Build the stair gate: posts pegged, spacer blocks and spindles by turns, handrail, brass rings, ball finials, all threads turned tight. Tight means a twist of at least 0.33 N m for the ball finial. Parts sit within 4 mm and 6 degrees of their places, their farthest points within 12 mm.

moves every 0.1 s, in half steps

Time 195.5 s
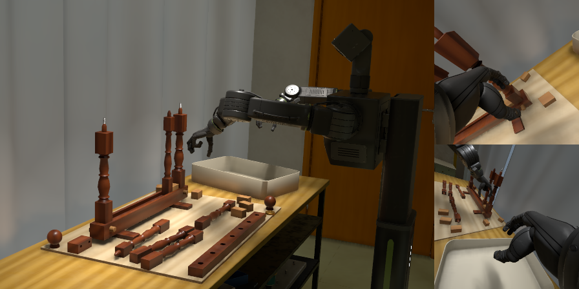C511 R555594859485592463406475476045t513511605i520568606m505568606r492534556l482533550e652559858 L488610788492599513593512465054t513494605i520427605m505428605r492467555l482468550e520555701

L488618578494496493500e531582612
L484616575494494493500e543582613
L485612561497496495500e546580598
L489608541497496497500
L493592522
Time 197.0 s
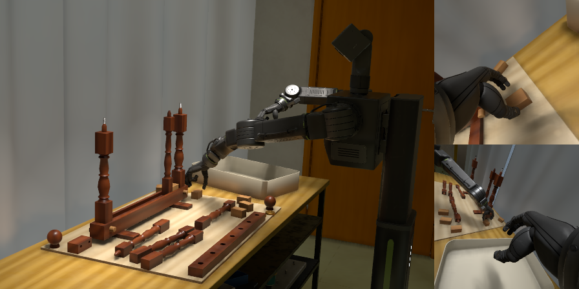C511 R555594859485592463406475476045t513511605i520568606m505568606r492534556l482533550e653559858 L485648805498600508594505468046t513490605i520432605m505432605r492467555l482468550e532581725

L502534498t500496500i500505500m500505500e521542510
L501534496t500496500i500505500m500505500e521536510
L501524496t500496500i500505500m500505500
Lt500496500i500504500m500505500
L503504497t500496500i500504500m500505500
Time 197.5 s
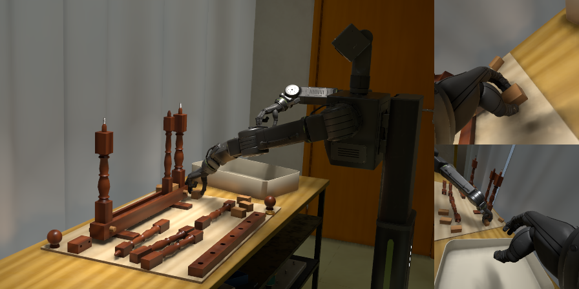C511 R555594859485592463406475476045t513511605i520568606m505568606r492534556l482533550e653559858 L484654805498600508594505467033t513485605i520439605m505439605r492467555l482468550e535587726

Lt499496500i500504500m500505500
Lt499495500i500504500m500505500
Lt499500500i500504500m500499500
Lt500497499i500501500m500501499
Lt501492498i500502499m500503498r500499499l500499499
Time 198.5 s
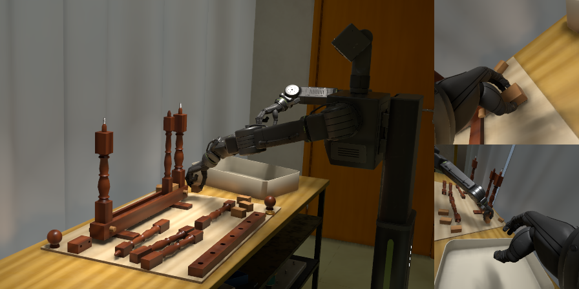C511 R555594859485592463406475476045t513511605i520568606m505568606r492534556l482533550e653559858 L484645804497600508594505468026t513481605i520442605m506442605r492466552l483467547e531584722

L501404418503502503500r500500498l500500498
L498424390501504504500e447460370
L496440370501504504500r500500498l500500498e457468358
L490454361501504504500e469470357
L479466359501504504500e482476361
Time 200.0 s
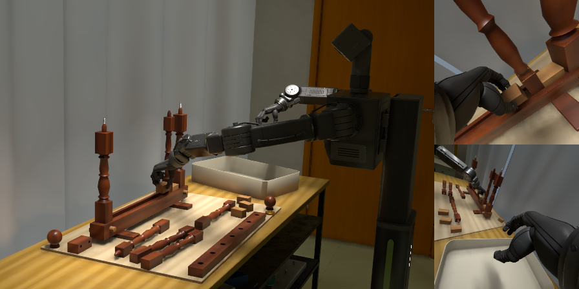C511 R555594859485592463406475476045t513511605i520568606m505568606r492534556l482533550e653559858 L455636756491599512591513461026t513481604i520443605m506443605r491465547l482465543e520577680

L489502506
hold
hold
hold
L505506503500498500500t502489497m499507497r500499500
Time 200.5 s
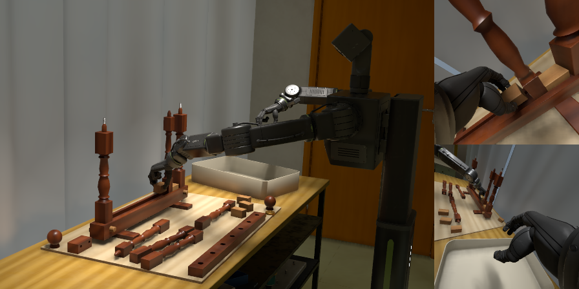C511 R555594859485592463406475476045t513511605i520568606m505568606r492534556l482533550e653559858 L453636758490599512591514461026t513481604i520443605m506443605r491465547l482465543e520577682

L508512507
L508514508
L507512505
L508508500
L509506496
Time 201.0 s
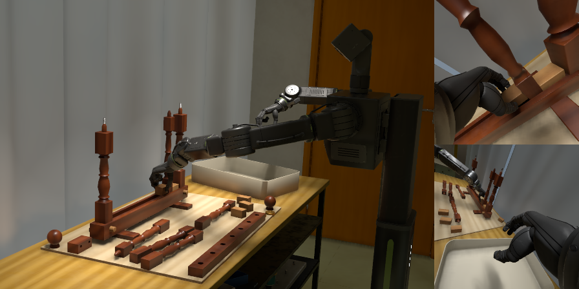C511 R555594859485592463406475476045t513511605i520568606m505568606r492534556l482533550e653559858 L454639759490599512591514461026t514481604i520443605m505443605r491464547l482465543e521579683

L505508497499500496500t500488498m500505499
L502510498498500490500
L498514502495500487500
L497512503495500487500
L498510502
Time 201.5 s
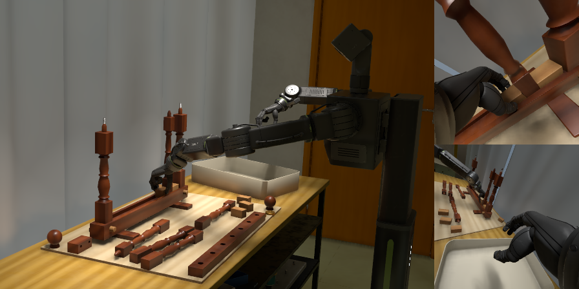C511 R555594859485592463406475476045t513511605i520568606m505568606r492534556l482533550e653559858 L454641759497599510592507461026t513481604i520443605m505443605r491464547l482465543e521579686

L500506500
L502504498
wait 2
Lt501491498i499504499m500505498
L502500498t500497500i500501500m500502500
L502498498t500501500i500499500m500499500
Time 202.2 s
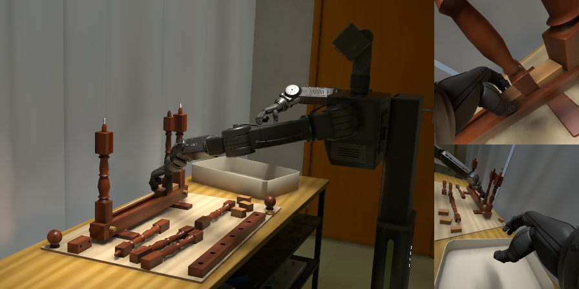C511 R555594859485592463406475476045t513511605i520568606m505568606r492534556l482533550e653559858 L454642759498600509592505461026t513481604i520442605m505443605r491464547l482465543e521579688

L502496498t500502500i500499500m500499500
L501488496t500502500i500498500m500498500
L501478494t500502500i500498500m500498500
L500464490t500505500i500494500m500493500r500501501l500500501
L503458485t500507500i500492500m500492500r500502503l501502502
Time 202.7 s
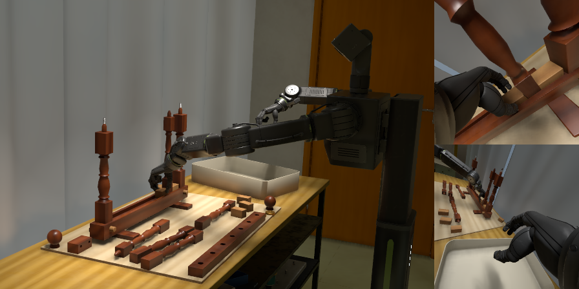C511 R555594859485592463406475476045t513511605i520568606m505568606r492534556l482533550e653559858 L454639759498600509592506461033t513485605i520439606m505439606r491464547l482465543e520578686

L530460471t500504500r500501505l500501504e496476454
L565466459t500502500l500501503e501474422
L599472446r500500502e508476398
L621478445500500498500r500500502l500500503
L632486469498500498500
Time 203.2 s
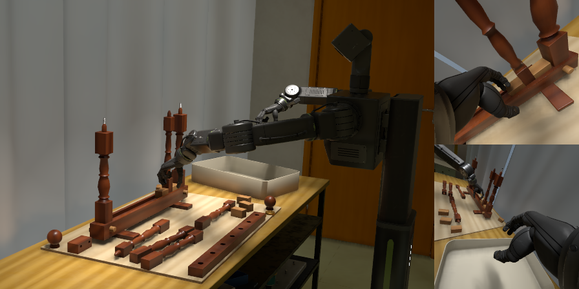C511 R555594859485592463406475476045t513511605i520568606m505568606r492534556l482533550e653559858 L466632752497600509592506461044t512489605i520432606m505432606r491466552l481467547e521574671

L638496503495500497500r500500502l501500501
L635506538493500497500r500500502l501500501
L632512561493500497500e491512545
L629516574493500497500l500500501
L627516577493500497500r500500501
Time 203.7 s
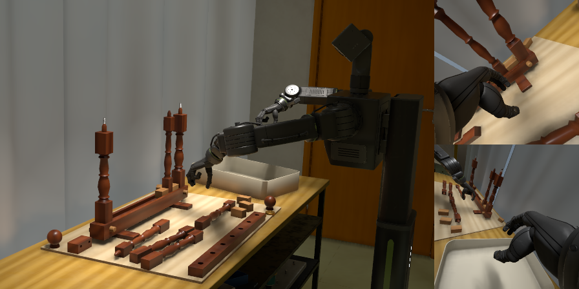C511 R555594859485592463406475476045t513511605i520568606m505568606r492534556l482533550e652559858 L492633758498600506592504461044t513489605i520432606m505432606r491466555l482467549e521575671

L628518579493500495500e487498599
L625520575493500497500e487478611
L604538563493500497500e491468608
L580556546e499476597
L547566527496500499500e503490569
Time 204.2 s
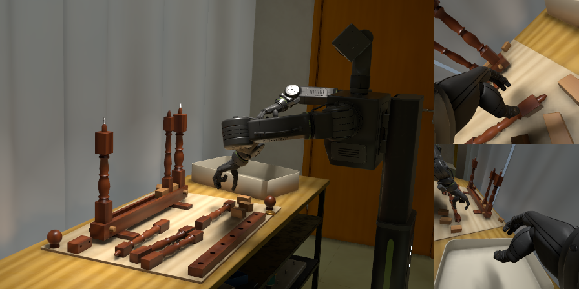C511 R555594859485592463406475476045t513511605i520568606m505568606r492534556l482533550e652559858 L515640772500600501592501462044t513489605i520432606m505432606r492466555l482467550e519573691

L523564509e504502548
L508544500e504506526
L503524497e502508510
hold
hold
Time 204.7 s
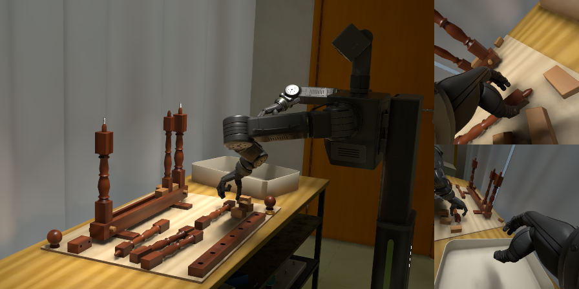C511 R555594859485592463406475476045t513511605i520568606m505568606r492534556l482533550e652559858 L518648773500600500592500462044t513489605i520432606m505432606r492466555l482467550e520574697

hold
L502508500502502500500
L502516502
L504528501
L502534500
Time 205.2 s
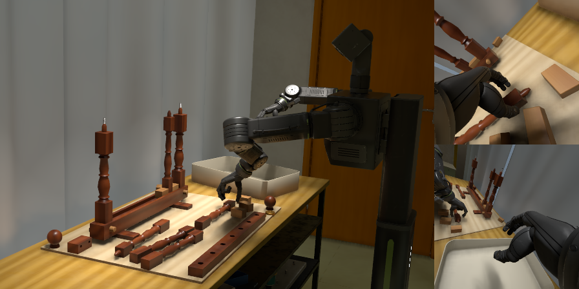C511 R555594859485592463406475476045t513511605i520568606m505568606r492534556l482533550e652559858 L518650774500600500592500461044t513489605i520432606m505432606r492466555l482467550e520575697

L502536498
L502532498
L502522498
L502512498
hold
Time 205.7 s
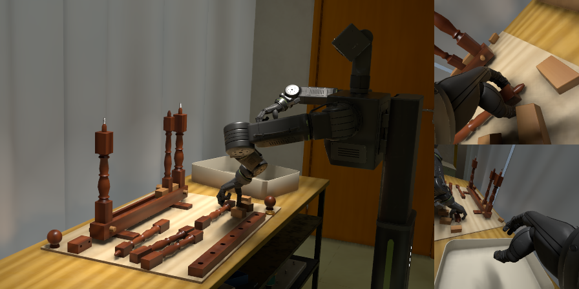C511 R555594859485592463406475476045t513511605i520568606m505568606r492534556l482533550e652559858 L518656774500600500592500461044t513489605i520432606m505432606r492466555l482467550e521579698

hold
hold
Lt500497500i500503500m500504500
L502496498t500495500i500505500m500506500
Lt500495500i500505500
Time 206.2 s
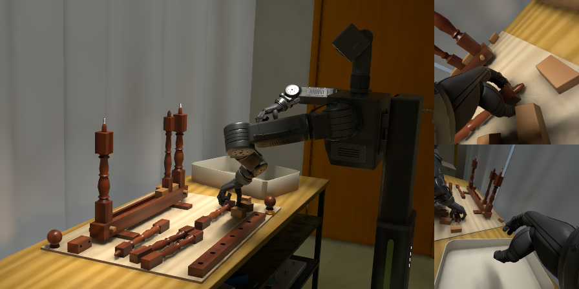C511 R555594859485592463406475476045t513511605i520568606m505568606r492534556l482533550e652559858 L518656774500600500592500461037t513486605i520436606m505437606r492466555l482467550e521580698

Lt500495500i500506500m500506500
Lt500496500i500506500m500506500
Lt500495500i500506500m500506500
Lt500495500i500506500m500506500
Lt500500499i500507500m500501499
